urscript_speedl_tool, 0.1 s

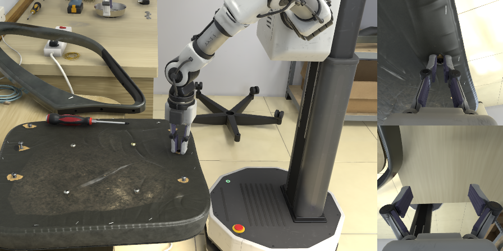R -274 528 1795, 0 100 0, -6 0 100, 96. L 11 676 1099, 1 100 0, 96 -1 -28, 12. Camera 767, 3 49 87, 100 -5 0

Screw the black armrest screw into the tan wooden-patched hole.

speedl(in_tool([0.000, 0.000, 0.000, 0.00, 0.00, 0.00]), a=5) # right
rq_move(0) # right
speedl(in_tool([0.000, 0.000, 0.000, 0.00, -0.02, 2.18]), a=5) # left
rq_move(234) # left
